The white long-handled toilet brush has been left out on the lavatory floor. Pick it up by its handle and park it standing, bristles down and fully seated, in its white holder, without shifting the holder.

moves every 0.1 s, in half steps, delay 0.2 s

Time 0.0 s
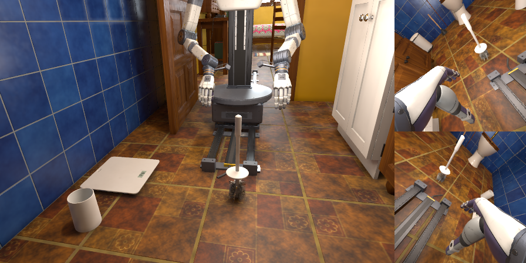C524 R513599577500600500478500402096t515488623i521606624m504606625r487607622l472604602e483521670 L592592535500600500522500598096t515512623i521394624m504394625r487393622l472396602e638521627

hold
B503500500
B509500500
B519500500
B529500500
B538500500
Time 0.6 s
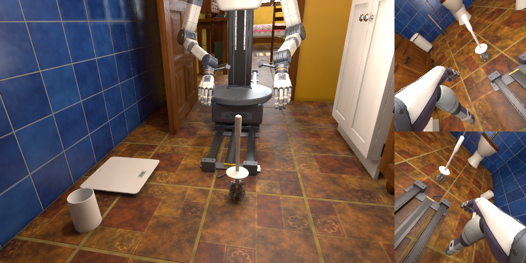C524 R513599575500600500478500402096t515488623i521606624m504606625r487607622l472604602e482521669 L591592533500600500522500598096t515512623i521394624m504394625r487393622l472396602e638521625

B547500500
B553500500
B559500500
B565500500
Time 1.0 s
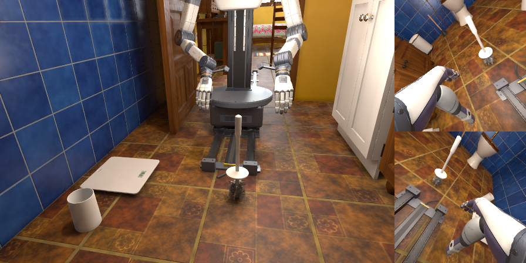C524 R509599558500600500478500402096t515488623i521606624m504606625r487607622l472604602e479521654 L587592517500600500522500598096t515512623i521394624m504394625r487393622l472396602e635521611

B569501500
B572501500
B574500500
B573500500
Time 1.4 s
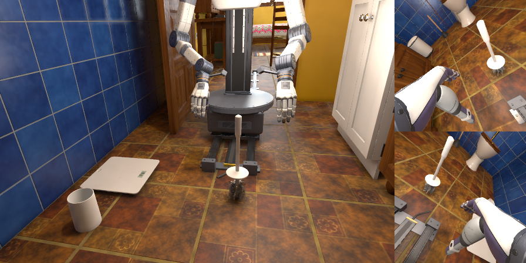C524 R504599532500600500478500402096t515488623i521606624m504606625r487607622l472604602e474521629 L582592490500600500522500598096t515512623i521394624m504394625r487393622l472396602e629521586

B571500499
B569500499
B564500500
B559500500
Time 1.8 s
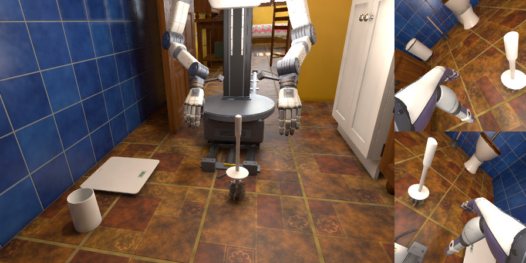C524 R497599503500600500478500402096t515488623i521606624m504606625r487607622l472604602e467521599 L575593461500600500522500597096t515512623i521394624m504394625r487393622l472396602e623521556

B553500500
B546501500
B537501500
B528500500
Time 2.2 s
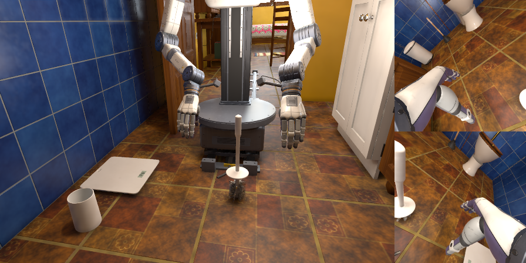C524 R492600479500600500478500402096t515488623i521606624m504606625r487607622l472604602e461521575 L570593438500600500522500597096t515512623i521394624m504394625r487393622l472396602e617521532

B518499500
B508500500
hold
hold
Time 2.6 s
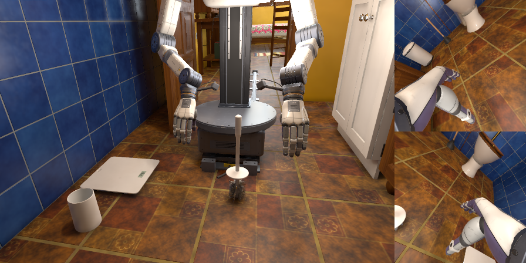C524 R489600469500600500478500402096t515488623i521606624m504606625r487607622l472604602e459521563 L567593427500600500522500597096t515512623i521394624m504394625r487393622l472396602e614521519

hold
hold
hold
hold
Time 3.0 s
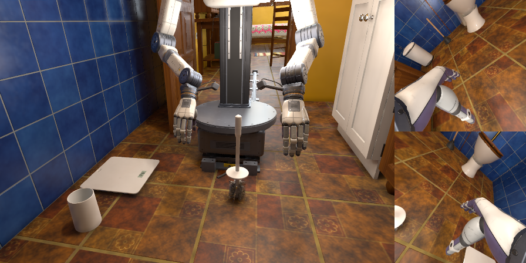C524 R489599469500600500478500402096t515488623i521606624m504606625r487607622l472604602e459521563 L567592428500600500522500597096t515512623i521394624m504394625r487393622l472396602e615521519

R500502500 L500502500
R500512500e500510500 L500512500e500510500
R500526500e500526500 L500526500e500526500
R500540500e500540500 L500540500e500542500
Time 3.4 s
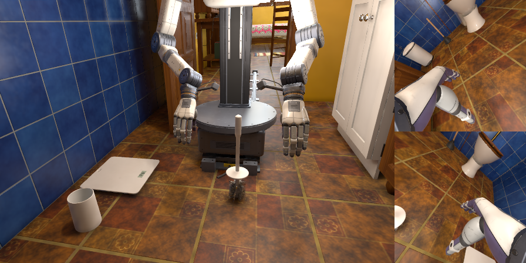C524 R489600469500600500478500402096t515488623i521606624m504606625r487607622l472604602e459521563 L568593428500600500522500597096t515512623i521394624m504394625r487393622l472396602e614521519

R500552500e503546499 L500552500e498546499
R500556500e505548498 L500556500e496546498
R500552500e503546499 L500552500e498546499
R500544500e500546500 L500544500e500546500
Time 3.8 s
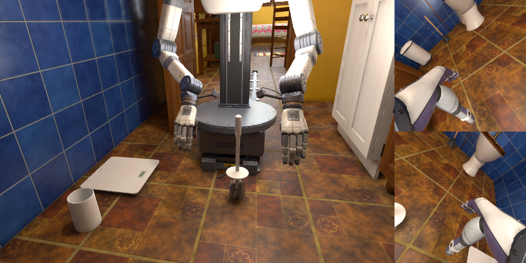C524 R489608469500600500478500402096t515488623i521606624m504606625r487607622l472604602e459528562 L568601428500600500522500597096t515512623i521394624m504394625r487393622l472396602e614527519

R500546500e500546500 L500546500e500546500
R500544500e500546500 L500546500e500546500
R500546500e500546500 L500546500e500546500
R500544500e497546501 L500542500e500546500
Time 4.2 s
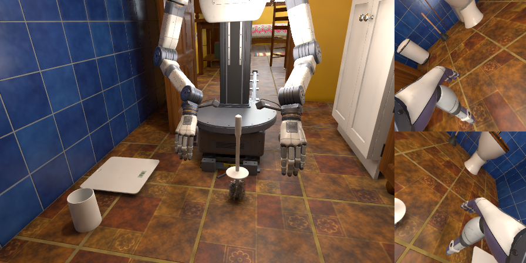C524 R489618469500600500478500402096t515488623i521606624m504606625r487607622l472604602e460537562 L568611428500600500522500597096t515512623i521394624m504394625r487393622l472396602e614537519

R500546500e500546500 L500544500e500546500
R500542500e497544501 L500544500e500546500
R500536500e496544503 L500538500e504546502
R500522500e495532502 L500522500e505534503
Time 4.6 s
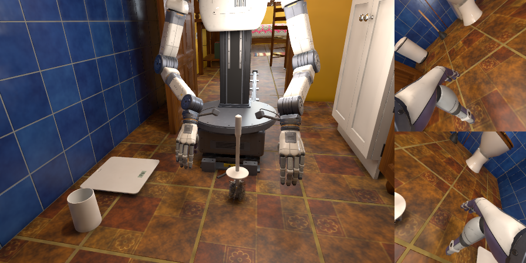C524 R489627469500600500478500402096t515488623i521606624m504606625r487607622l472604602e460546562 L568620427500600500522500597096t515512623i521394624m504394625r487393622l472396602e614546519

hold
R500500500
hold
hold
